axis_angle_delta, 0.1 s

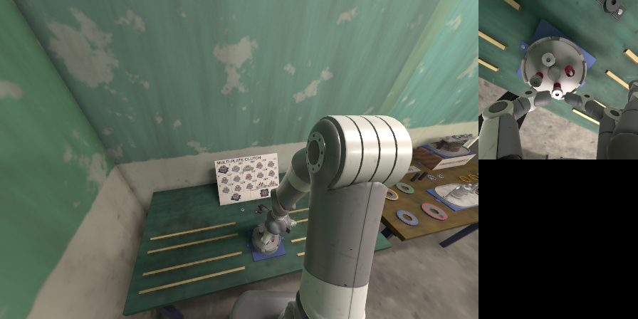R 408 7 99, 0 -1 -100, 68 -73 0, 21, tips 0 -24 157, 30 124 157, 0 21 160, -30 124 157. Base. Camera 26 159 865, 78 2 -63, 3 -100 0

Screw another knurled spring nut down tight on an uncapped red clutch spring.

position: 0.0 0.0 0.0; rotation: 0.02 0.00 1.00 26.5; gripper: 2.2; thumb: 0.0 0.0 0.0; index: 0.0 0.0 0.0; middle: 0.0 0.0 0.0; ring: 0.0 0.0 0.0
base: 0.0 0.0 0.0
